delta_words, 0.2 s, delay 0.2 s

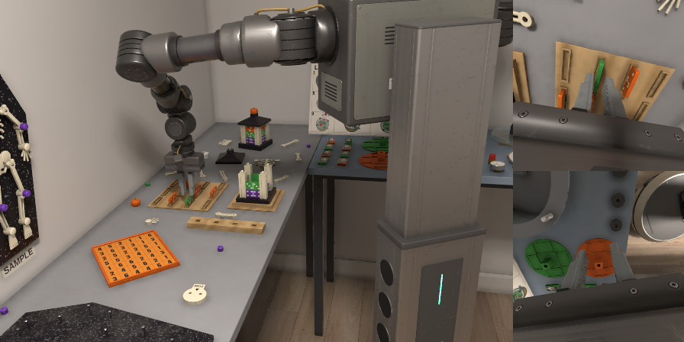R 551 465 1661, -1 100 0, -4 0 -100, 34. L -239 605 1388, 0 100 0, -97 0 26, 16. Base. Camera 655, -2 37 93, 100 5 0

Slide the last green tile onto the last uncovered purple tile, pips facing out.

R right 0 L right 1 down 4 tipaway 0 B500500500
